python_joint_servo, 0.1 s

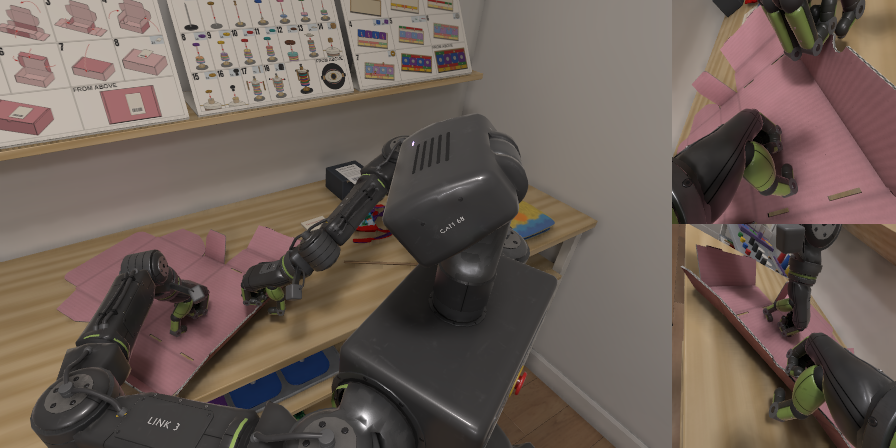R joints 99 35 -112 127 38 -60 86, 435 -33 789, 13 8 -99, 89 44 15, 9, tips 16 17 107, 20 37 69, 6 44 74, -10 41 66, -21 39 60. L joints 81 25 -87 74 94 -63 -32, 545 60 744, -2 19 -98, -23 96 19, 8, tips 14 -17 106, 20 -37 68, 6 -44 74, -10 -40 66, -22 -39 60. Torso joints 261. Base. Camera -79 387 1466, 49 -66 -57, -80 -61 2
right.servo_j([1.729, 0.610, -1.947, 2.213, 0.659, -1.040, 1.499])
right.gripper.move(0.009)
right.move_thumb(0.016, 0.017, 0.107)
right.move_index(0.020, 0.037, 0.069)
right.move_middle(0.006, 0.044, 0.074)
right.move_ring(-0.010, 0.041, 0.066)
right.move_little(-0.021, 0.039, 0.060)
left.servo_j([1.409, 0.433, -1.513, 1.286, 1.645, -1.107, -0.552])
left.gripper.move(0.008)
left.move_thumb(0.014, -0.017, 0.106)
left.move_index(0.020, -0.037, 0.068)
left.move_middle(0.006, -0.044, 0.074)
left.move_ring(-0.010, -0.040, 0.066)
left.move_little(-0.022, -0.039, 0.060)
torso.move(0.261)
base.move(0.000, 0.000, 0.000)

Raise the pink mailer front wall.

right.servo_j([1.736, 0.609, -1.954, 2.224, 0.661, -1.045, 1.508])
right.move_ring(-0.010, 0.041, 0.065)
left.servo_j([1.384, 0.435, -1.516, 1.279, 1.650, -1.090, -0.569])
left.move_thumb(0.016, -0.017, 0.106)
left.move_little(-0.021, -0.039, 0.059)
torso.move(0.260)
